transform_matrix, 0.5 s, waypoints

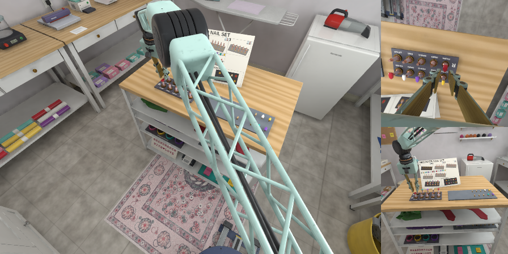R 746 863 93, 17 0 -99, 0 100 0, 28. Camera 43 248 778, 52 31 -80, 51 -86 0
matrix: -0.985 -0.001 0.172 0.746 0.000 1.000 0.002 0.863 -0.172 0.002 -0.985 0.093; gripper: 0.028

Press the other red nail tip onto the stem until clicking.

gripper: 0.000
